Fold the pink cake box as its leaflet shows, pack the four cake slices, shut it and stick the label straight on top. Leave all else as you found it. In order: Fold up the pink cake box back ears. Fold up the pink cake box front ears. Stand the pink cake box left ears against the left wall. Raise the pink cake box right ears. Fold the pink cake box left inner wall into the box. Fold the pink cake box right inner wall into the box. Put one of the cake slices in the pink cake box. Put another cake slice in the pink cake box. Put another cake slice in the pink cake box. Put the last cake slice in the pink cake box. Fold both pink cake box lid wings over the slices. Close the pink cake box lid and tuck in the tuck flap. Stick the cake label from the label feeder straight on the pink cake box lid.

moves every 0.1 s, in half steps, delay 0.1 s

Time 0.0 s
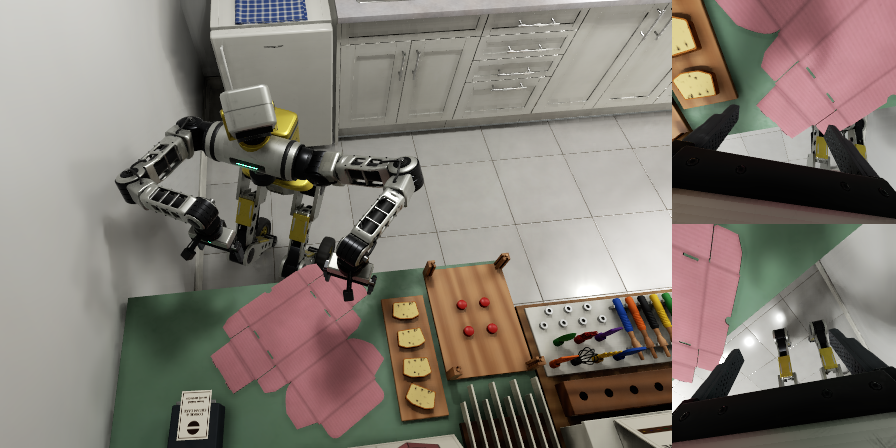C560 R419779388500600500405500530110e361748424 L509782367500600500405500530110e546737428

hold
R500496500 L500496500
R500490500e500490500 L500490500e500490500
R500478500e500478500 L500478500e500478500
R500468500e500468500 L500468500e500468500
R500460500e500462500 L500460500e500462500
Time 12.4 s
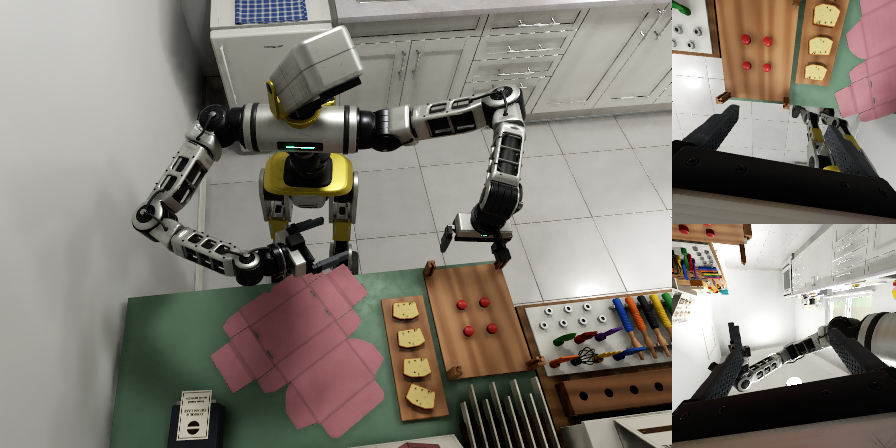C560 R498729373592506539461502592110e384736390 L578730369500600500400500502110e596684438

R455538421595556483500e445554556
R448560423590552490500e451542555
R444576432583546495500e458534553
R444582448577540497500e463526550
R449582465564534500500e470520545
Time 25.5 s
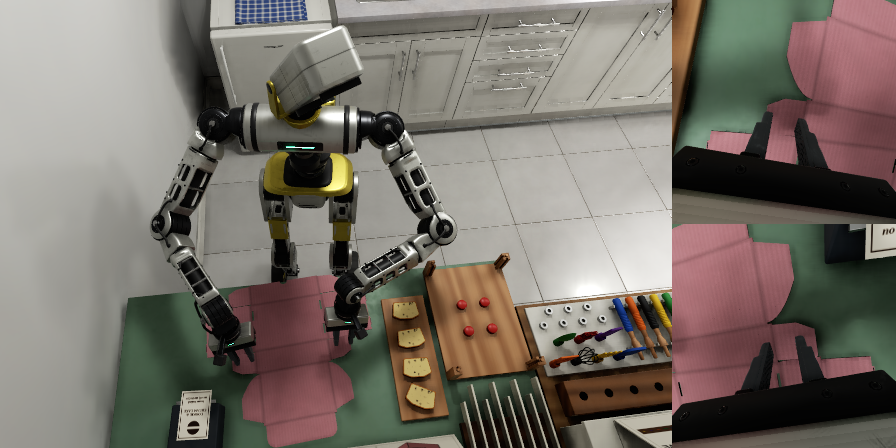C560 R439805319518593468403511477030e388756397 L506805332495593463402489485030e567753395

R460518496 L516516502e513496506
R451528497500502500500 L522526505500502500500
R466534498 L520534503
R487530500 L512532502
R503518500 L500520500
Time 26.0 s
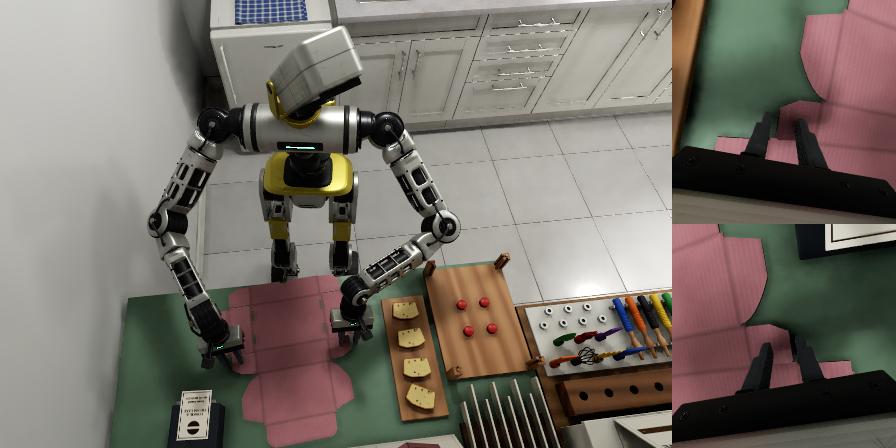C560 R430812318518593467403511478030e385758400 L510812333495593463402489486030e570754397

R512508502 L488506498
R516498502 L484498498
R520484503 L480482497
R523464503500498497500 L475464496500502503500
R538454507502496488500 L461452495498504512500
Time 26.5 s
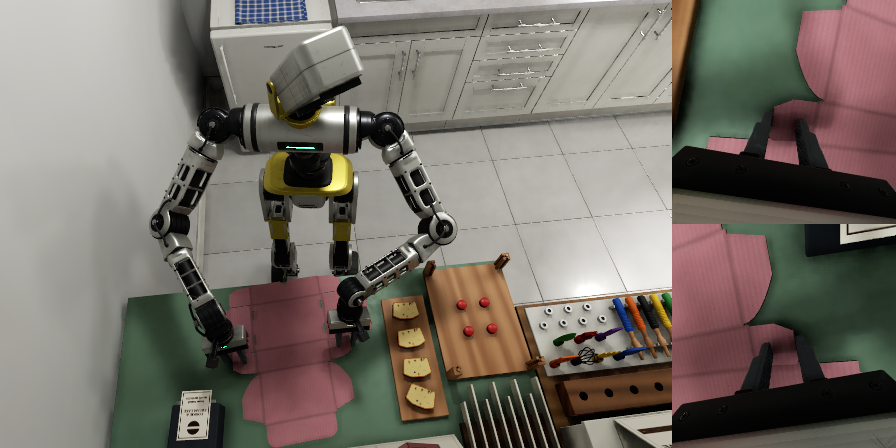C560 R433809319518593467403511478031e386757399 L507809332495593463402489486031e568754395

R553456511503492480500 L447454493497508520500
R563466511507488472500 L437464493496512528500
R558474510506488469500 L441474491496512530500
R558486510504490472500e510506497 L441486491496510528500
R560502512502492481500 L441502491495508519500
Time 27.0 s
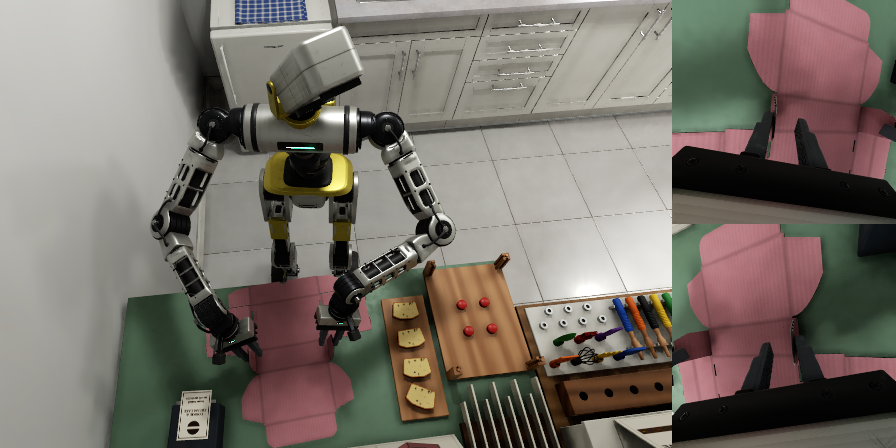C560 R448800322541587474410533471030e388758398 L492800330471587461406467495030e565755394

R554518509502494488500 L445520492498506512500
R547532509 L455532492
R535540507 L467538494499500502500e471512495
R522540505 L480540497e480510499
R509534502 L490534500
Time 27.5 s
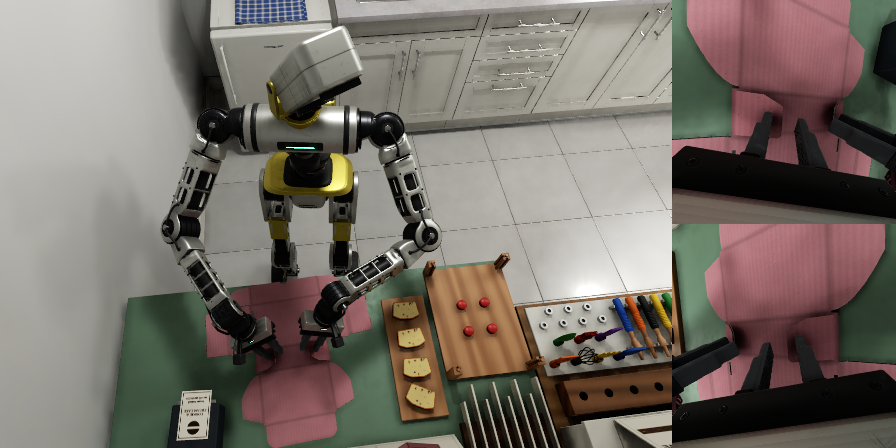C560 R460808324546585475413538469030e394762398 L481808328466585460408462498030e557759393

R504524501 L496524499
R500514500 L498514499
hold
hold
R484470498502502504500 L516470502502498497500
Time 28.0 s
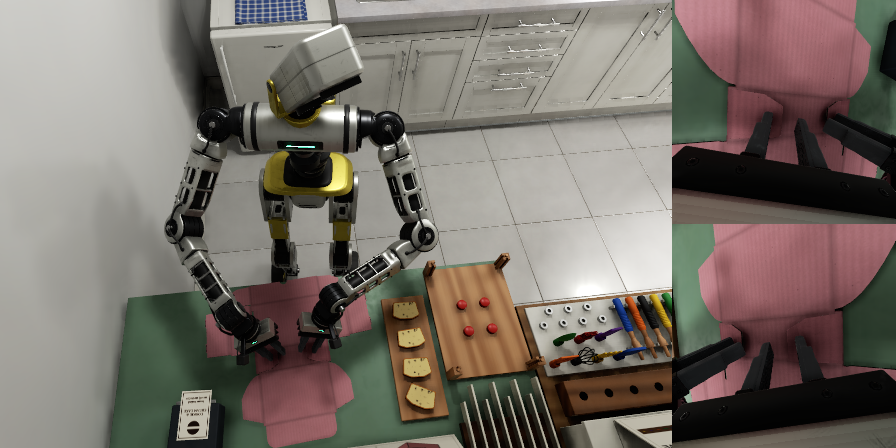C560 R460810324546585475413538468030e395763398 L480810328466585460407462498030e556760393

R464432494501504508500 L535430507503496492500
R440418496500506516500 L558418518506494487500
R420434508504508521500 L574436533511494480500
R409464522507508523500 L581462549513492477500e551464507
R406492541507506523500 L576488568515492478500
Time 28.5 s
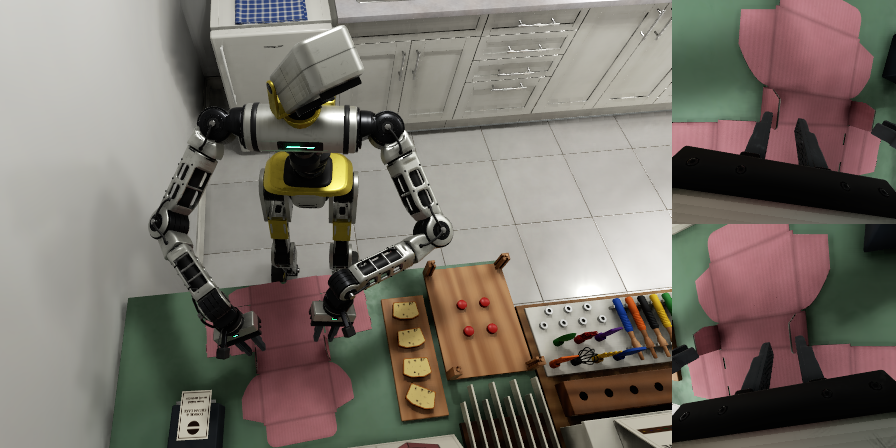C560 R445795325533591474407526474030e387756397 L494795334478591464404474491030e564753393

R423510564505504519500 L551508587512494484500
R444520583503504512500e435496556 L527518598507496491500
R459526593502502507500 L510524603503498492500
R468528595500502503500 L500526602502498494500
R473528596500502503500 L496528602
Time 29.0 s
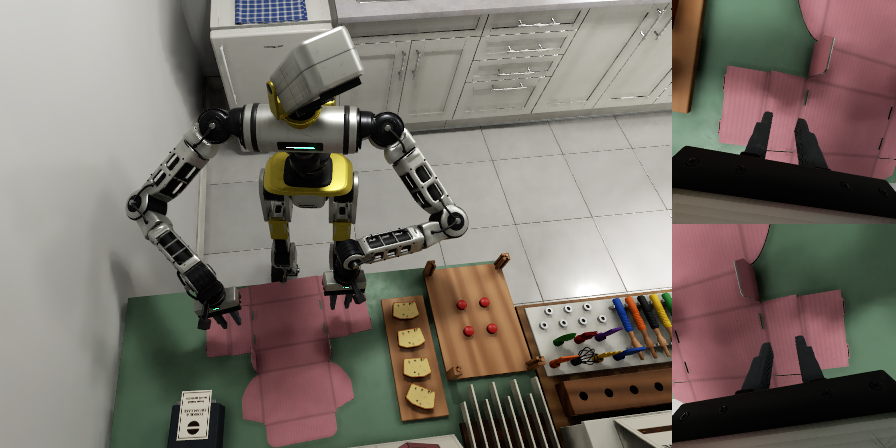C560 R427800348519595475403514478030e367753414 L503800362491595470402486486030e576753401

R472526593500500503500 L497526597501500496500e508518522
R480520571500500503500 L497520574
R487514546 L497514549
R493508522 L500508523
L499502507
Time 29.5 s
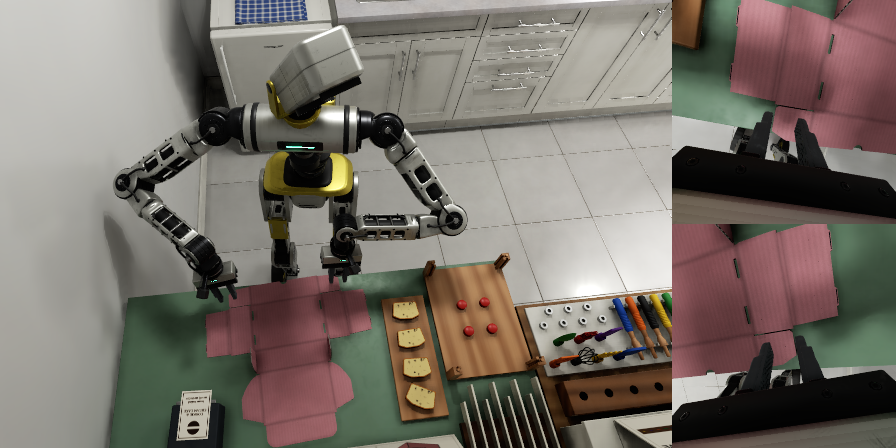C560 R421804364517595475403512479030e359751426 L502804379492595470402488486030e577757405

L500500500501500498500
hold
hold
R502530501 L500528500
R502556501 L500556500
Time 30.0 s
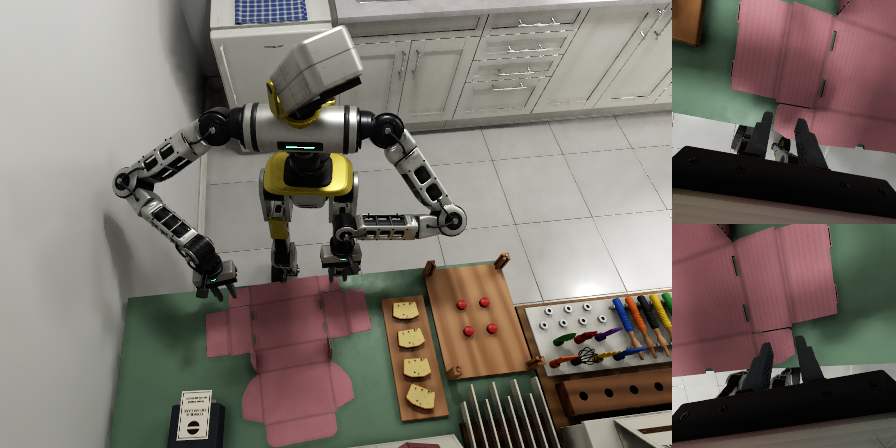C560 R421805364517595475403512479030e358750426 L502805379493595471402488485030e577758405

R500552500 L500552500
R500532500 L500530500
R503514500 L497514500
R507506501 L494504498
R512506502 L488506498
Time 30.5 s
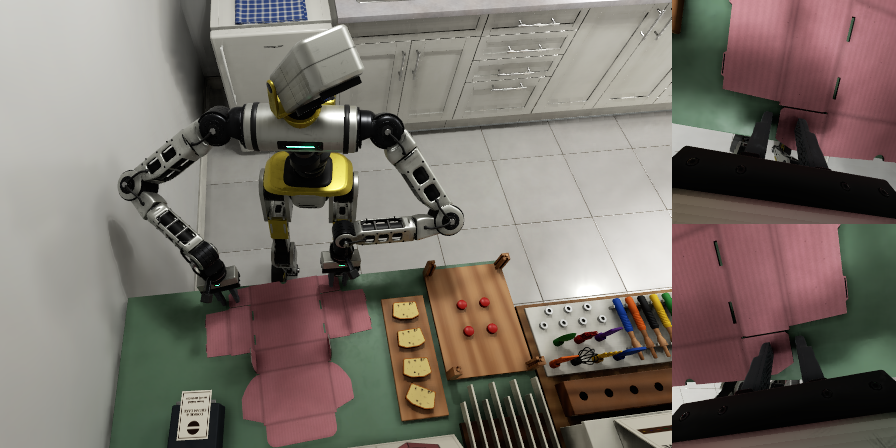C560 R422814364516595475403511479030e360754427 L502814379494595471402489485031e576761408

R516504502 L484504498
R518504504 L481504498
R516504502 L482504496
R513500503 L485498496
R512492502 L490492497
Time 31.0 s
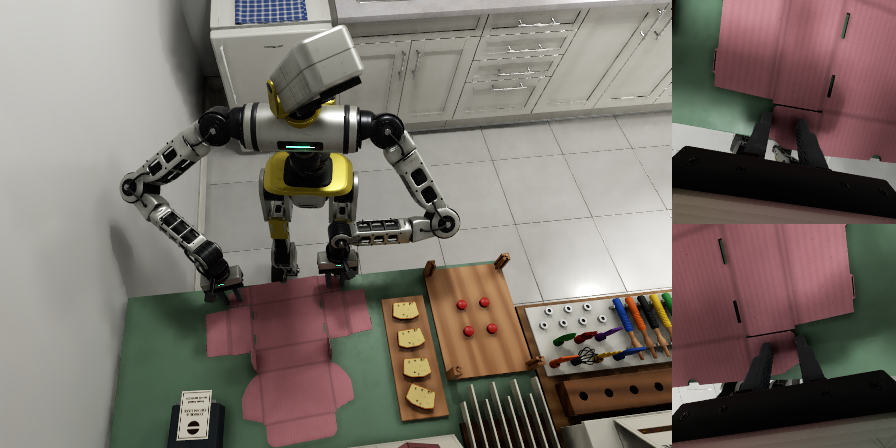C560 R424814365516596475403510479031e361755426 L499814379495596471402491485031e573762406

R512484502 L490482497
R513476503 L487476500e499490489
R518472504 L484472498
R522472505 L481470498
R523474506 L478472498
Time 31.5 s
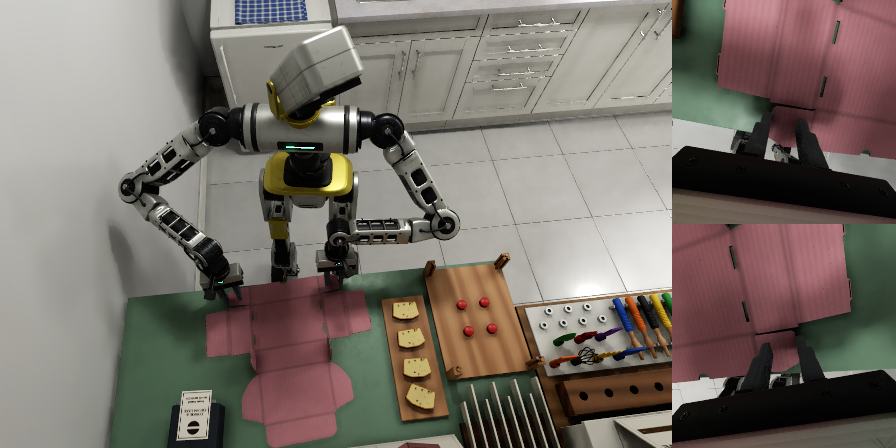C560 R424809365515596475403510479031e361754425 L498809379495596471402490485031e573761404

R523480506 L477478497
R519490505 L481488498
hold
L490502500
hold
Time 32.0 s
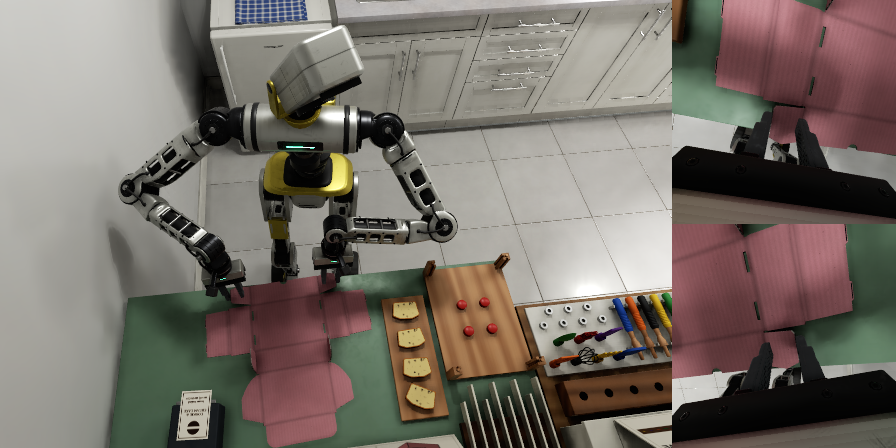C560 R427805365515596475403510479031e362754424 L496805378495596471402491485031e570760402

R509506502 L493504499
R493516499 L509514502
R477528497 L525526504
R474534497 L528534507
R480532497 L520532503
